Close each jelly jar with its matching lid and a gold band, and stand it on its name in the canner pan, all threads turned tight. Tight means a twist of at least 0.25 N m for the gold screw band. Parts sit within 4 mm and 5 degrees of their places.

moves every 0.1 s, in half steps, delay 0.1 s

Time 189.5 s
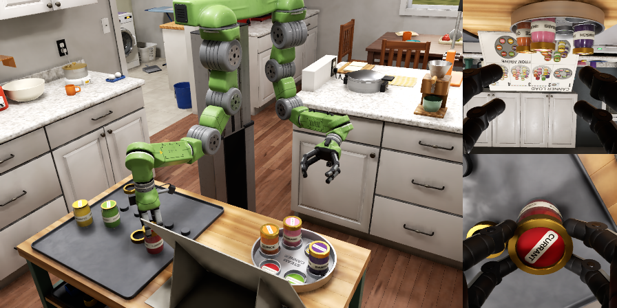C527 R428696509500600499519500402039t519473646i518528646m482529646r482472645e469652572 L566680555450534421585500447067t518542646i518459646m482458647r482542646e557662670

R502510498500614500500i503457480m503456478r503542480
R502510500502614500500i503457480m503456478r503542480
R500510500500590498500i503457479m503456478r503542479
R500510500500548498500i503457479m503456478r503542479
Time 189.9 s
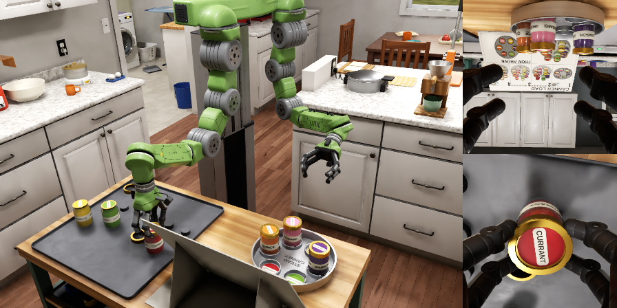C527 R428696509499600500452500413039t519473646i518528646m482529646r482472645e469654571 L566680555450534421585500447067t518542646i518459646m482458647r482542646e557662670

Ri503457479m503456478r503542479
Ri503457479m503456478r503542479
Ri503457479m503456478r503542479
R502496502500496500500i503457479m503456478r503542479 L496500496
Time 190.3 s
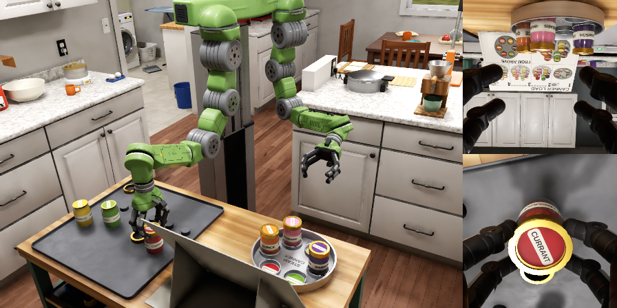C527 R428696508500600500434500425039t519473646i518528646m482529646r482472645e469654570 L566680555450534421585500447067t518542646i518459646m482458647r482542646e557662670

R502470502500488500500i503457479m503456478r503542479e500480500 L492500490e500502498
R504442500500460500500i503457479m503456478r503542479e500482500 L487498483e504500490
R508418500500420500500i503457479m503456478r503542479 L483498479
R518414499500390500500i503457479m503456478r503542479 L479498475
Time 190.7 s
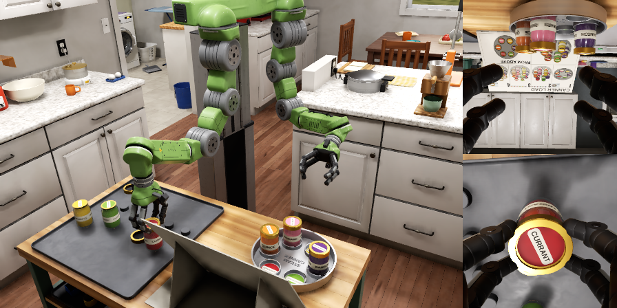C527 R429687508500600500458500409039t519473646i518528646m482529646r482472646e468650570 L564680551450535421585500447067t518542646i518459646m482458647r482542646e558663668

R528414497500378500500i503457479m503456478r503542479 L475498469500502500500
R542422496500376500500i503457479m503456478r503542479 L474498465
R554434492500378500500i503457479m503456478r503542479 L472498461500502500500
R565448489502378500500i503457479m503456478r503542479 L468500458
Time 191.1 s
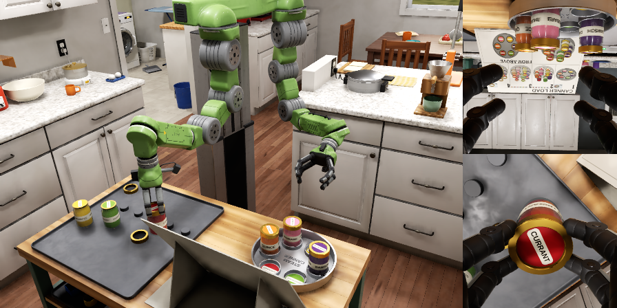C527 R437672507500600499541500409039t519473646i518528646m482529646r482472646e472637570 L558680543449534421584500445067t518542646i518459646m482458647r482542646e560662663

R573462487502378500500i503457479m503456477r503542479 L468500458500502500500
R579474488500378498500i503457479m503456477r503542479e531448513 L470498459e503500482
R581484488500378498500i503457479m503456478r503542479e530466509 L470496461
R583488488500380500500i503457479m503456478r503542479e526488501 L470496461498502500500
